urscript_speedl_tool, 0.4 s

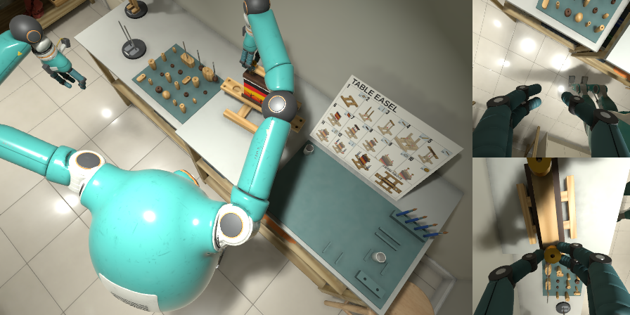R 45 818 672, 0 100 -1, -63 0 -78, 19, tips 0 -18 145, 12 17 146, -12 18 146. L -562 801 579, 0 100 0, 95 0 -33, 30, tips 0 25 146, 12 -23 147, -12 -23 147. Base. Camera 1102, -2 93 36, 100 2 0

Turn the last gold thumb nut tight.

speedl(in_tool([0.004, 0.001, 0.002, -0.01, -0.03, 2.21]), a=5) # right
rq_move(249) # right
set_thumb([0.000, 0.003, -0.002]) # right
set_index([0.000, -0.002, 0.001]) # right
set_middle([0.000, -0.003, 0.000]) # right
speedl(in_tool([0.000, 0.000, 0.000, 0.00, 0.00, 0.00]), a=5) # left
rq_move(194) # left
set_thumb([0.000, 0.000, 0.000]) # left
set_index([0.000, 0.000, 0.000]) # left
set_middle([0.000, 0.000, 0.000]) # left
set_base([0.000, 0.000, 0.000])
